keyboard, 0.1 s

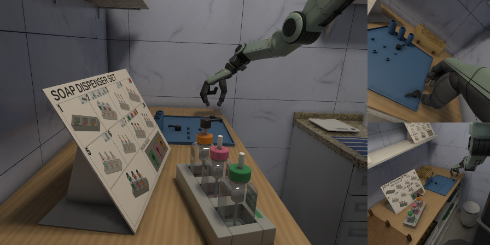R 151 253 1216, 0 100 0, -100 0 8, 34, tips 20 30 149, 31 83 150, 8 83 150, -13 48 80. Base. Camera 341, 1 28 96, 100 -4 0

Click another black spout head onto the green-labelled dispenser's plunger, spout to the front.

> f8
